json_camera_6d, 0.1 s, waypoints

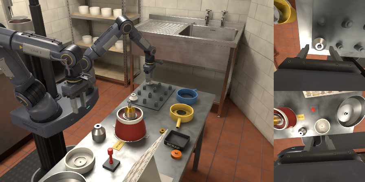R -235 66 940, 1 87 50, -46 45 -77, 40. L 96 -94 1727, 1 87 49, -46 44 -77, 70. Base. Camera 839, -1 -87 -50
{"right": {"position": [-0.235, 0.066, 0.940], "rotation": [0.888, 0.223, -0.403, -0.461, 0.447, -0.767], "gripper": 0.040}, "left": {"position": [0.096, -0.094, 1.727], "rotation": [0.888, 0.219, -0.405, -0.460, 0.443, -0.770], "gripper": 0.070}, "base": [0.000, 0.000, 0.000]}

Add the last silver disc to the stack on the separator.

{"right": {"position": [-0.235, 0.067, 0.939], "rotation": [0.884, 0.228, -0.409, -0.468, 0.442, -0.766], "gripper": 0.040}, "left": {"position": [0.096, -0.081, 1.735], "rotation": [0.888, 0.219, -0.404, -0.460, 0.443, -0.769], "gripper": 0.070}, "base": [0.001, -0.001, -0.001]}
